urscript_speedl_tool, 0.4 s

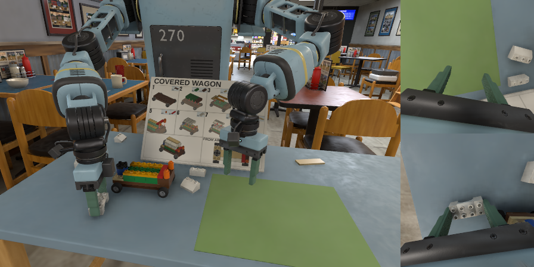R -244 384 488, 0 100 0, -13 0 99, 62. L 112 334 546, 0 100 -1, -78 0 62, 65. Base. Camera 401, 1 37 93, 100 -2 0

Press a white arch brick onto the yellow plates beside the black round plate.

speedl(in_tool([-0.017, 0.021, -0.098, 0.01, 0.00, 0.11]), a=5) # right
rq_move(136) # right
speedl(in_tool([0.000, 0.000, 0.000, 0.00, 0.00, 0.00]), a=5) # left
rq_move(103) # left
set_base([0.000, 0.000, 0.000])
